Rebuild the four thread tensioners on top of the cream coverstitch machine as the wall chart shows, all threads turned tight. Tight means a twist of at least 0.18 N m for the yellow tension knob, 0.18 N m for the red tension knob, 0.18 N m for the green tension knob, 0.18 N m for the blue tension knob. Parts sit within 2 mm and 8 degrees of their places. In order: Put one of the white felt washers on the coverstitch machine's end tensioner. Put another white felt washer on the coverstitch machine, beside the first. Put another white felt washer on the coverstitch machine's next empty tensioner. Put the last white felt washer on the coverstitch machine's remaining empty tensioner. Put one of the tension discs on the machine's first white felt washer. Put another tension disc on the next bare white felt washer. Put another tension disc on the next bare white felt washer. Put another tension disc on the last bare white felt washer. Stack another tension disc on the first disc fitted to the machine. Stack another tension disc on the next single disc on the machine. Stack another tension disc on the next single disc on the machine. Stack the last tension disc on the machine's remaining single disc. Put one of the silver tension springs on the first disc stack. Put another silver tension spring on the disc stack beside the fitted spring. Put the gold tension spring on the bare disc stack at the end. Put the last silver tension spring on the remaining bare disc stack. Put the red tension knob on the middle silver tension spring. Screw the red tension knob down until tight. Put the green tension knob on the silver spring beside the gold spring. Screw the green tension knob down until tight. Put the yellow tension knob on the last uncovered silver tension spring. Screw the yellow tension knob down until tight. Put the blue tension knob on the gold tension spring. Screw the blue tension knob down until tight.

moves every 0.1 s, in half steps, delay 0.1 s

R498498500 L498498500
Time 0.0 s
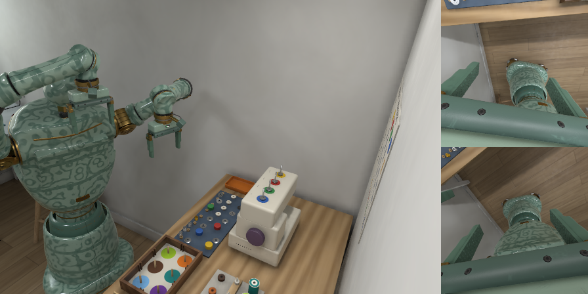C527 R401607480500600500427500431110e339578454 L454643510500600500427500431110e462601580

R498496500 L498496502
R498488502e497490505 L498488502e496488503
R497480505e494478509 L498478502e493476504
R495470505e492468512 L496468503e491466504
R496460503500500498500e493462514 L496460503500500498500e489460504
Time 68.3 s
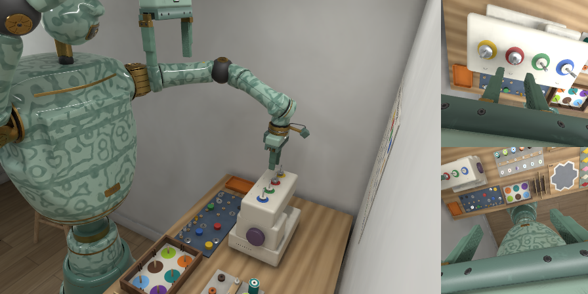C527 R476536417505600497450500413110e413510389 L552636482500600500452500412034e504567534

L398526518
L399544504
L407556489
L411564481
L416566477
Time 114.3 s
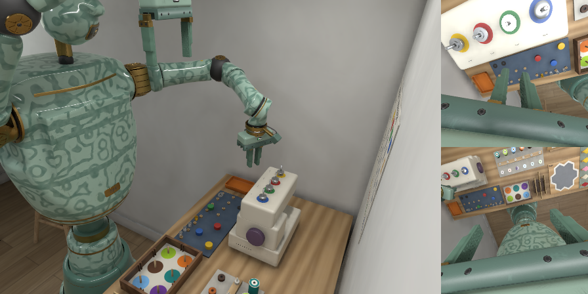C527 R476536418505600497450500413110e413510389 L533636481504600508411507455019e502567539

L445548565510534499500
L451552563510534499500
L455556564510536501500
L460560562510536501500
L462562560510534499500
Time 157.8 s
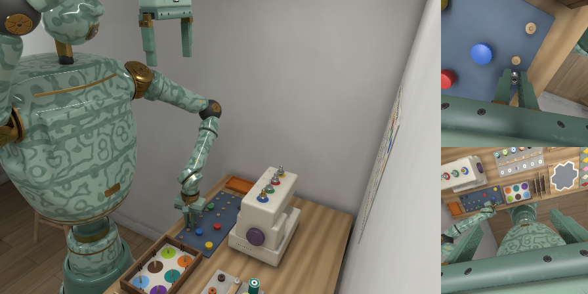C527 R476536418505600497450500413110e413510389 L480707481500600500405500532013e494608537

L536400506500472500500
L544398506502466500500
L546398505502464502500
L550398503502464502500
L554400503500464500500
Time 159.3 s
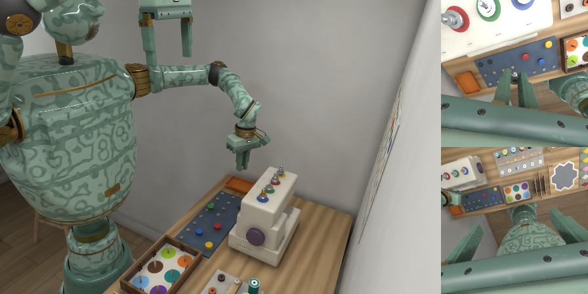C527 R475536418505600497450500413110e413510390 L528638477499600500416499445013e501573543

L590496461500472498500
L576518465500478498500
L549532477
L521536490
L504526498
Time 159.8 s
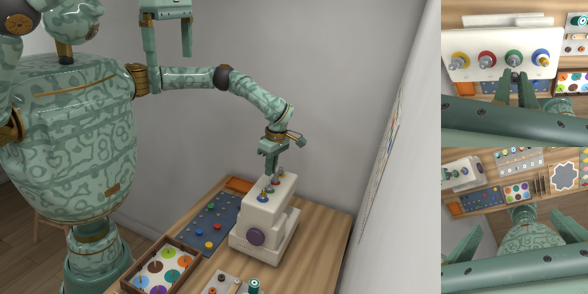C527 R476536417505600497450500413110e413510389 L549638468499600500431499428013e506573525

hold
L498502500
hold
hold
hold
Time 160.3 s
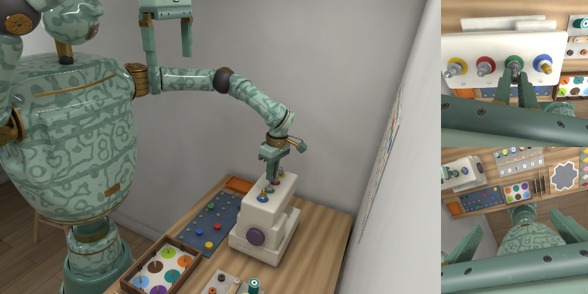C527 R476536417505600497450500413110e413510389 L549642468500600500431500428013e506575525

L498500502
L496502502
L498506502
L498508502
L500510500
L498510500
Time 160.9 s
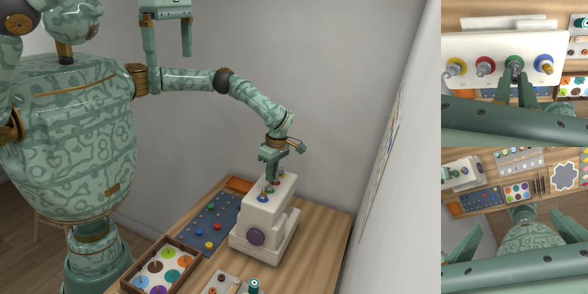C527 R476536418505600497450500413110e413510389 L549643468500600500431500428013e506575525

L498508500
hold
hold
hold
L500510500
L500522500
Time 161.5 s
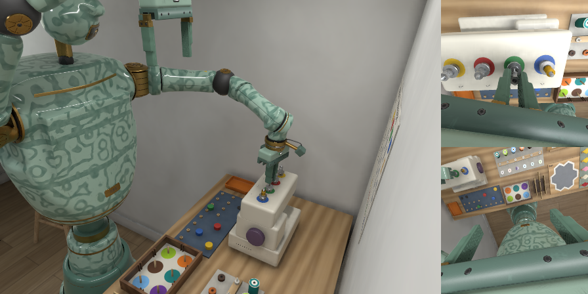C527 R476536418505600497450500413110e413510389 L549644468500600500431500428013e506576525

L500522500
L500514500
L498506500
L498502500500498500510
L498500500500498500509
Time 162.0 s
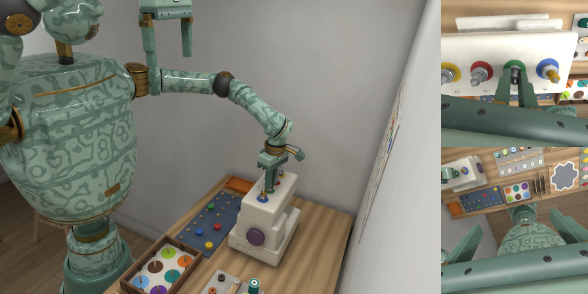C527 R476536418505600497450500413110e413510389 L549649468500600500431500428013e506578524

hold
hold
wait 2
L500492500
L500464502
L494434503500498500515
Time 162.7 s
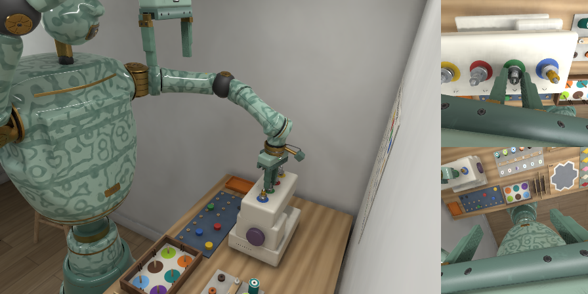C527 R476536418505600497450500413110e413510389 L549649468500600500431500427022e506578524

L470428515500496500500
L445442529500494500500
L422476540500492500500
L409510543500492502500
L412542537500492502500
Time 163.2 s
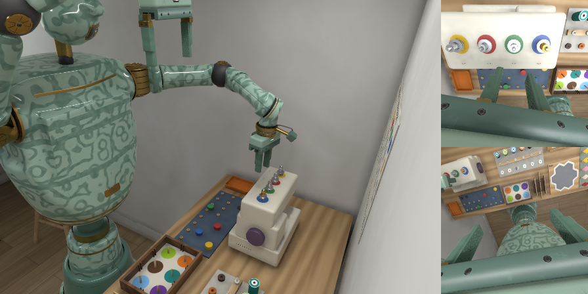C527 R475536417505600497450500413110e413510389 L539635473501600500434500425037e504571536

L421564528502490502500e482516542
L430582521502490502500
L440588514500492502500
L449594507500492502500
L457598504500492502500
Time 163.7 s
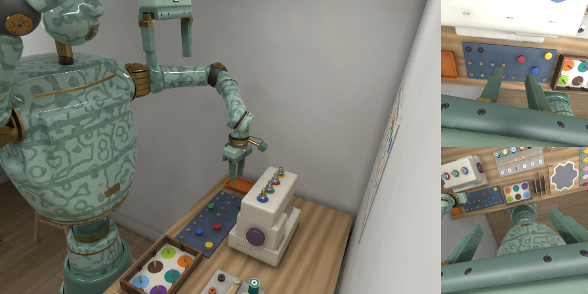C527 R475536417505600497450500413110e413510390 L520652480501600500440501420037e499576546

L462600500498492500500
L466600497498492500500
L470602495500492500500
L477602494500492500500
L481598492498492500500e501546466
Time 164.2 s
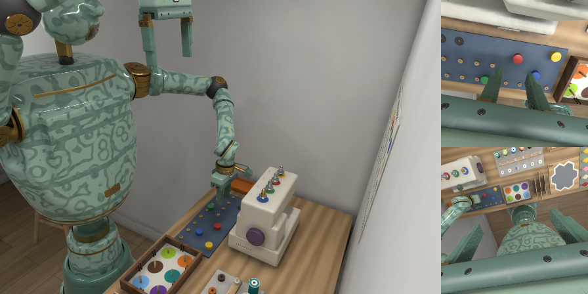C527 R475536418505600497450500413110e413510390 L510679480500600500447500415037e500589542

L487590493498492500500
L492574495
L496556500500496498500
L498528500
L498508500
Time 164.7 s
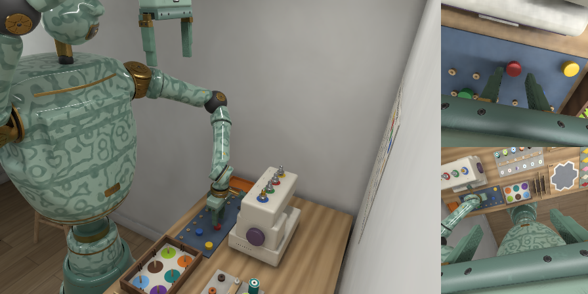C527 R476536417505600497450500413110e413510389 L507701479500600500451500413037e499600534

hold
hold
L500512502
L500526504
L500530502
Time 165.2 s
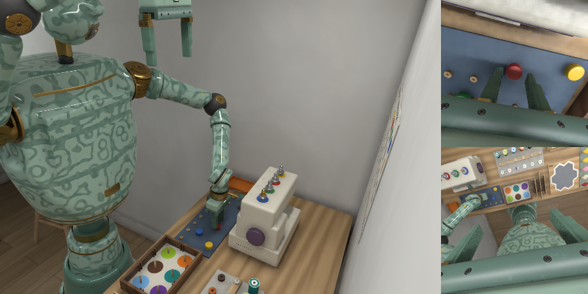C527 R475536418505600497450500413110e413510389 L506704479500600500452501412037e499601533

L500528500
L500522500
L498514500
L498506500
hold
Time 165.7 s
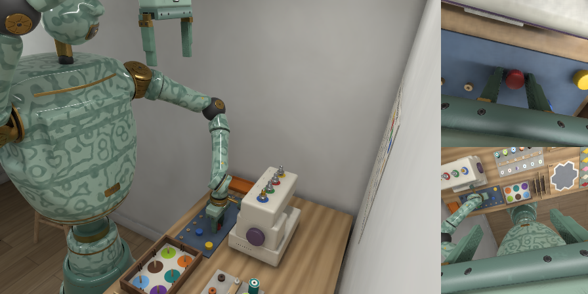C527 R475536418505600497450500413110e413510389 L507709480501600500452501412037e498605531

hold
hold
L498498500498500502483
hold
hold
hold
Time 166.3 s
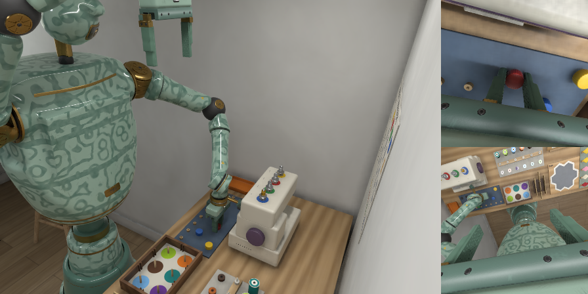C527 R476536418505600497450500413110e413510389 L506709479500600500452500412027e498605531

L500498500500500500492
hold
L502494500
L502466502
L505434507
L513408513
L520396518
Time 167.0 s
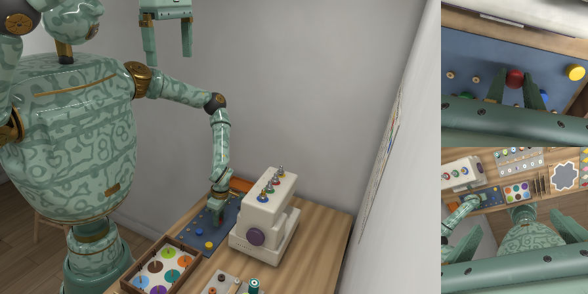C527 R476536417505600497450500413110e413510389 L507700480500600499452500412027e498601535

L526392523502500500500
L528394523e498438540
L530394523
L534394522
L540394518
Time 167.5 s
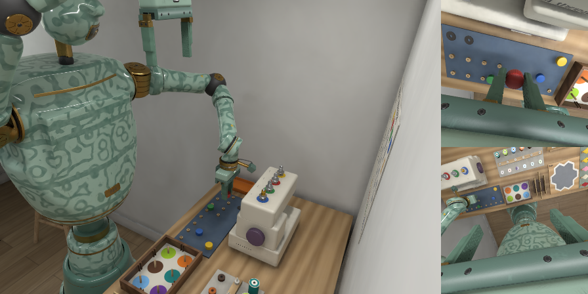C527 R476536417505600497450500413110e413510389 L515672486500600500452500412027e498585547

L545396517
L553400511
L559404508
L568410503
L577420498
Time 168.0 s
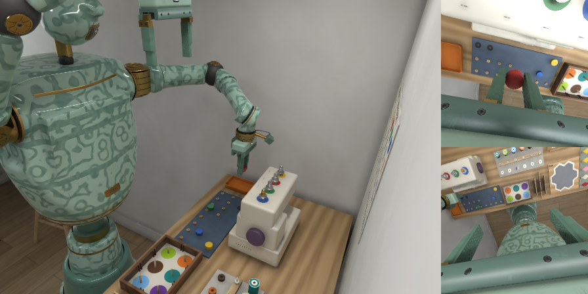C527 R475536418505600497450500413110e413510389 L530644489500600500452500412027e496574551

L588438483
L595460471
L592490465
L580516464500500496500
L549534475e517510447
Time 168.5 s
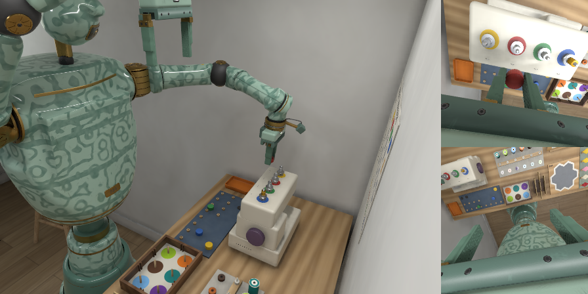C527 R476536417505600497450500413110e413510389 L552635483499600500452499412027e503572538

L521538490e506510477
L506524499e503512492
Le502508496
hold
L498500500
hold
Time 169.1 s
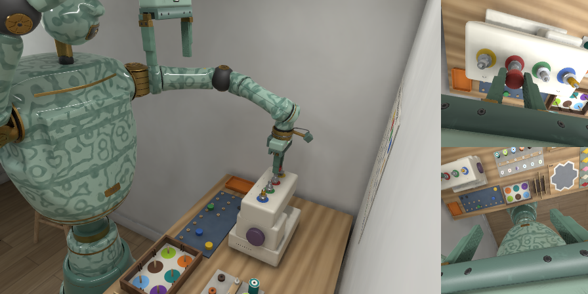C527 R476536418505600497450500413110e413510389 L556641481500600500452500412027e505574530

L496500502
L496502502
L496504500
L498504498
L498506498
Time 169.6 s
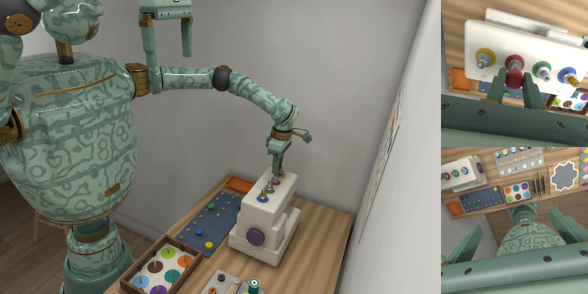C527 R476536418505600497450500413110e413510389 L556642481500600500452500412027e505574531

L500508500
L500508502
L498510500
hold
L498504500
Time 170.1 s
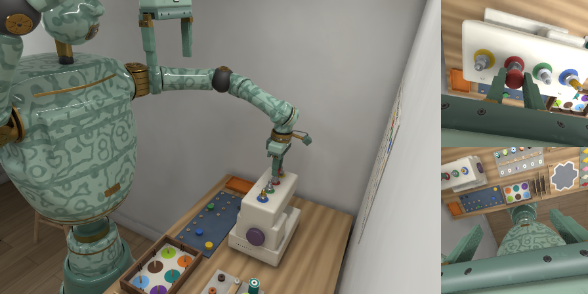C527 R476536418505600497450500413110e413510389 L556644481500600500452500412027e505575531

hold
hold
L498504500500546500490
L498504500500594500500
L498504500500614500500
L498504500500616498500
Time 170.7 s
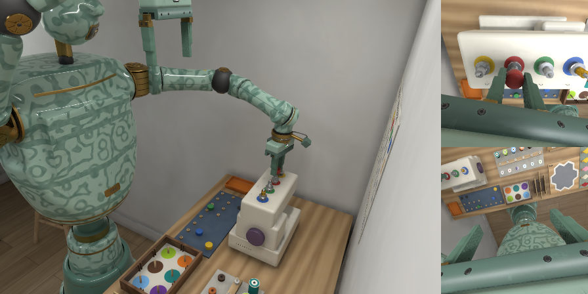C527 R475536418505600497450500413110e413510389 L556644481500600500427500432027e505577531

L498504500500614498500
L498502500500614498500e498508504
L498502500500616498500
L498502500500616496500
L498502500500616496500
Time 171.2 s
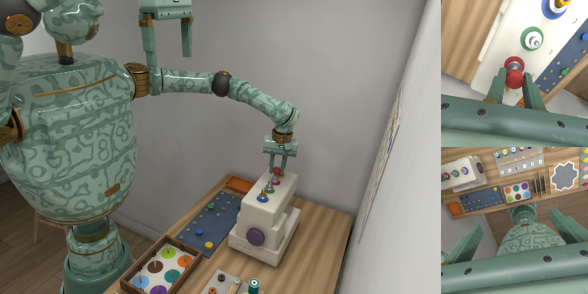C527 R476536418505600497450500413110e413510389 L556644481499600500404499529027e505580531

L498502500500616498500
L498502498498616498500
L498502498498614498500e498508502
L498502498498616498500
L498502500498616498500
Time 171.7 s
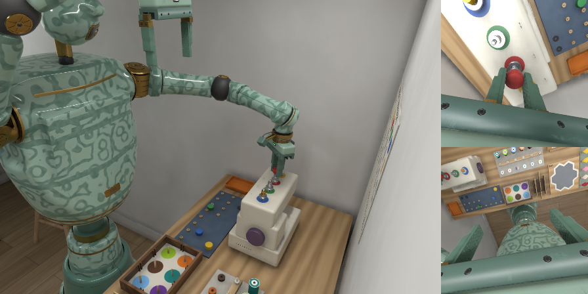C527 R476536418505600497450500413110e413510389 L556644481500600500476499597027e504583531

L498502500498616498500
L498502498498616498500
L498502498500616498500
L498502498500608498500
L498502498500570498500
